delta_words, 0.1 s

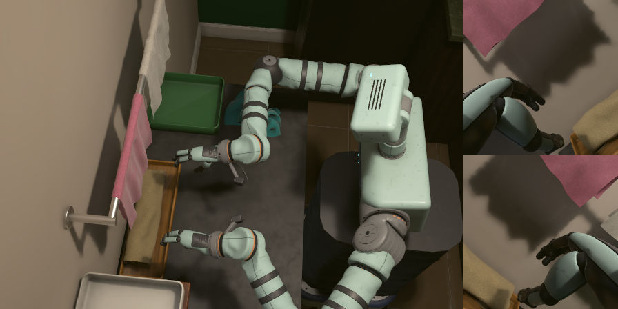R -104 1279 631, -54 84 0, -84 -54 8, 50, tips 13 8 105, 18 71 106, 3 71 105. L -121 1279 412, -53 84 8, 84 54 -7, 50, tips 13 -8 104, 17 -71 106, 3 -70 105. Base. Camera 1471, 1 89 46, 100 -2 0

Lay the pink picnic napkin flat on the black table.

R left 1 up 18 near 2 tipaway 1 tipleft 7 open 1t500500500i500500500m500500500 L up 18 near 1 tipleft 7 open 1t500500500i500500500m500500500
